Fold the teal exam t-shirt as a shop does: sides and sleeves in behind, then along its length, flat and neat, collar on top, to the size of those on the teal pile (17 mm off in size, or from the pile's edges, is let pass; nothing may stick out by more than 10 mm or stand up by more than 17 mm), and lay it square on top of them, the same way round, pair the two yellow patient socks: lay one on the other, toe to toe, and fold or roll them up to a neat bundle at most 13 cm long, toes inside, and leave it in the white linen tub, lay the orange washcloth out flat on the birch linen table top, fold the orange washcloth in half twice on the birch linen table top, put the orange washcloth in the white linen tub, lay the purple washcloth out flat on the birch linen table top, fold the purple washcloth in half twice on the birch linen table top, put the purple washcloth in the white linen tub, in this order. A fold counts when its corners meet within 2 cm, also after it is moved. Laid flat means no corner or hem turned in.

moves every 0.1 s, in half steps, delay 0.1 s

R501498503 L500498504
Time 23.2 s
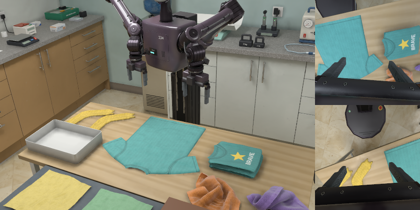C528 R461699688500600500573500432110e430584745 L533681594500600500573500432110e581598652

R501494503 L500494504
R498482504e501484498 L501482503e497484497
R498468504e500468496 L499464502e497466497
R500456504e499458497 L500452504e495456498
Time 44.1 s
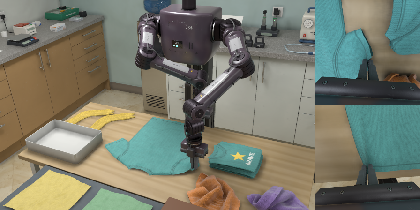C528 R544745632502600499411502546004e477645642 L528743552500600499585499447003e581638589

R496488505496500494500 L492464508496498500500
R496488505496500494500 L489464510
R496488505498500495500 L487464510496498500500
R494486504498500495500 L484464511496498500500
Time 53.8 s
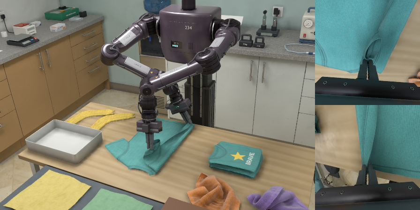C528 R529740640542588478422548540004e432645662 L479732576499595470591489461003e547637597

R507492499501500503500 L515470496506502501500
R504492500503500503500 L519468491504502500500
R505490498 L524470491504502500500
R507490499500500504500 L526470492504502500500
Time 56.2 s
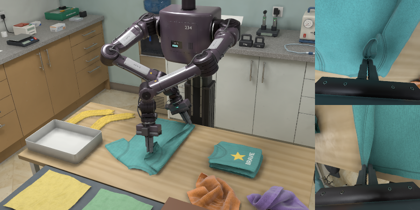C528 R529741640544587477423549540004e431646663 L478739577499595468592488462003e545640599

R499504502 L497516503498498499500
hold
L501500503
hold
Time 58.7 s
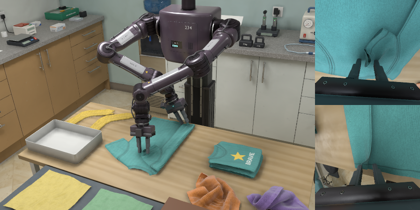C528 R523741643543587477422548540026e427644667 L470741580500594466592487463032e537643606

R492492508502500505500e501484494 L492492509502500501500
R492488508502500505500 L493486510503500503500
R493482506504500506500 L494480508505502504500
R493476506503500508500 L496474509505502504500
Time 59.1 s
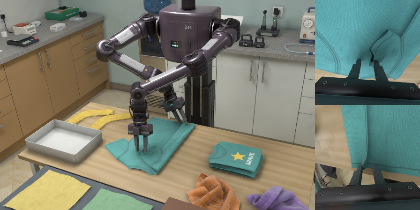C528 R521739644540589479421545541026e426641667 L467740582499595467592488463032e536643607

R493472506503500508500 L496470509505502504500
R493470506503500508500 L494466508
R493470506504500506500 L495466507504500502500e497476497
R497480503503500503500 L498478505504500502500e499484497
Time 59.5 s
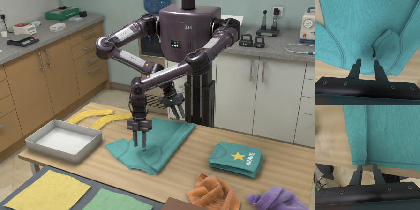C528 R519734645535592481418540542026e426637665 L466734584496595470592492461032e537640605

hold
hold
hold
R486496511501500503508 L519492502503512499500
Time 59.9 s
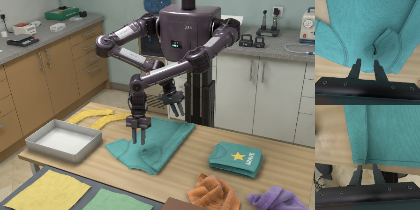C528 R518731646534593482418538542026e426635665 L465731584495596472592493461032e537638604

R467494521502500505500 L534486502505524498500
R458492521503500508500 L542484499505528498500
R458492521503500508500 L540486502506530496500
R456492520503500508500e478476525 L540486504506530496500
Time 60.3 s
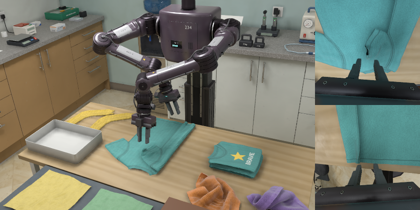C528 R510730649530594484416534543034e423632668 L472729584492597476583493445032e545635599

R454492519503500508500e481472524 L540486504508530497500
R456492516504500506500 L539488506508532497500
R456494516506500507500 L538488508506532496500
R455494513505500509500 L538488512506532496500
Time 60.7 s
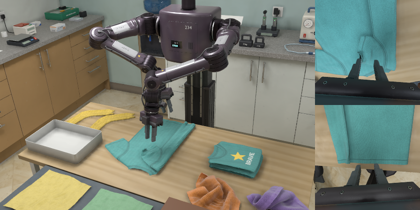C528 R500728653525596487415529544034e418627674 L480726585490598484568495427032e555632593

R453492512503500508500e479492539 L537490516509532495500e528482490
R454492510503500508500e476500544 L534490517509532495500
R455494509503500508500e484496537 L533492519506534496500
R456494505505500509500 L531494524506534496500
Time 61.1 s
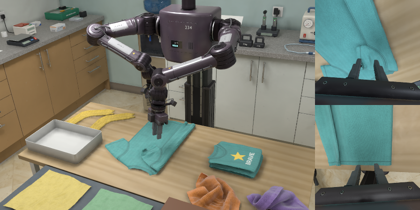C528 R490727656520597489413522545034e414625683 L487724589490599492547497412032e562628590

R457494503505500509500 L530496526506534496500
R456494500503500508500 L529498528504534495500
R457494499504498506500e487498529 L528500532502534495500
R453496497504498506500e487506534 L525498537502534496500
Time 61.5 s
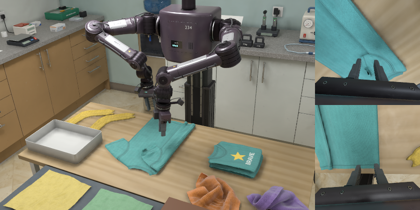C528 R480726656514599493412516545034e411622689 L494724594492600497522499402032e567626589

R452496494503500508500e492500529 L524498541499532497500
R451494492503498508500 L525498543499534497500
R450496489501498507500 L524500545500534496500
R449496487501500507500 L524502545500534496500
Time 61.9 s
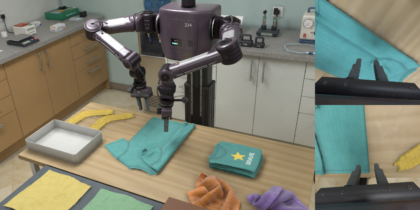C528 R468725654509599495411510544034e409622695 L499724603494600499496499400032e568623589

R452494485504498506500 L519498547500534496500
R453494482504498506500 L519498547500534496500
R454494480503498508500 L517500547499536497500
R459496478503498508500 L515500546499536497500
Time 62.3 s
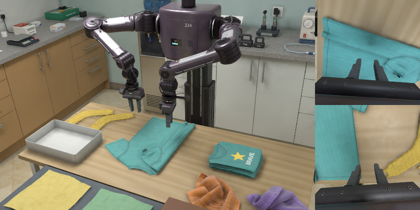C528 R457724651505600498410505544034e408620699 L503724613497600500470499405032e567622589

R466496479501500507500 L512498542500532496500
R480496487500500504500 L508498526501520498500
hold
L504500502500500500500
